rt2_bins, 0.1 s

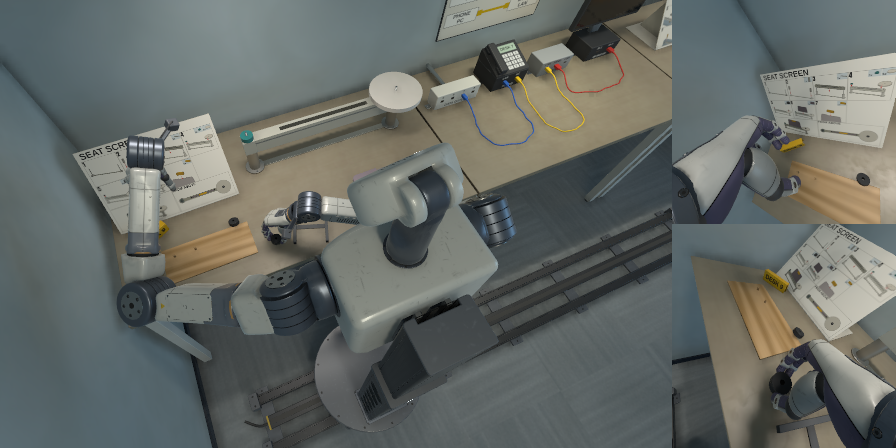R 430 180 837, -14 15 -98, 75 66 0, 28, tips 14 25 124, 24 68 125, 7 69 125, -10 43 56, -22 42 51. L 561 421 1110, -3 -16 -99, -74 -66 12, 50, tips 15 -14 124, 24 -80 125, 6 -79 125, -10 -40 66, -22 -39 60. Base. Camera -175 239 1962, 45 -20 -87, -40 -92 1

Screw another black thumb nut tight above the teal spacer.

0 128 128 128 128 128 128 221 129 128 127 128 128 128 128 128 128 128 128 128 128 128 128 128 128 128 128 128 128 121 128 128 128 128 128 128 128 128 128 128 128 128 128 128 128 128 124 128
